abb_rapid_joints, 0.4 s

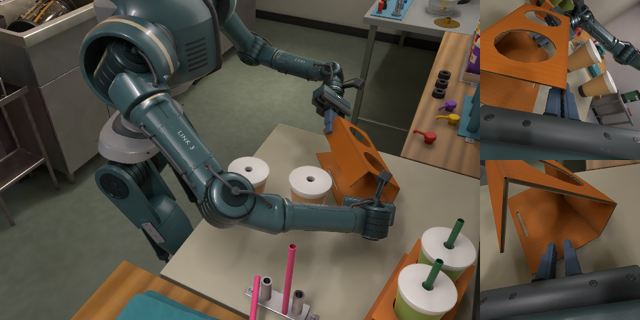R joints 54 27 -69 55 -58 62 -91, 544 -75 798, -3 83 -56, 100 4 0, 13. L joints 17 38 -27 98 -73 61 -32, 437 96 877, 11 -94 -31, -73 -29 62, 2. Torso joints 389. Base. Camera 446 -857 1531, -21 75 -63, 96 26 0
T_ROB_R: MoveAbsJ [54.3,27.4,-69.5,54.9,-58.2,61.9,-90.5], vmax, fine, tool0;
T_ROB_R: g_MoveTo 13.3;
T_ROB_L: MoveAbsJ [16.8,38.1,-27.4,97.7,-72.8,60.6,-32.2], vmax, fine, tool0;
T_ROB_L: g_MoveTo 2.3;
Set_torso [388.9];
Set_base [0.0,0.0,0.0];

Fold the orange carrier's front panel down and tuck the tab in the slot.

T_ROB_R: MoveAbsJ [54.3,27.2,-69.9,54.5,-58.8,61.7,-90.4], vmax, fine, tool0;
T_ROB_L: MoveAbsJ [10.6,38.3,-27.3,102.8,-83.5,50.5,-50.5], vmax, fine, tool0;
T_ROB_L: g_MoveTo 3.9;
Set_base [-0.2,-0.2,0.0];
